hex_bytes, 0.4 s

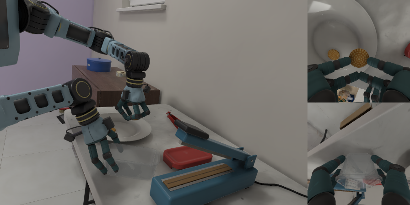R -74 356 531, 51 86 0, -1 1 100, 57, tips 19 -37 131, 19 35 131, -19 49 131, -19 -49 131. L -46 307 721, 0 100 0, 80 0 -60, 28, tips 19 23 108, 19 -22 109, -19 -5 110, -19 6 110. Camera 387, 4 30 95, 99 -14 0

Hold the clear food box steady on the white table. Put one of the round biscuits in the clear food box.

8008008008008008007E4800800800800800800800800800800800800649A6A7B88087FC4A8C56800800800800800800800800800800800800
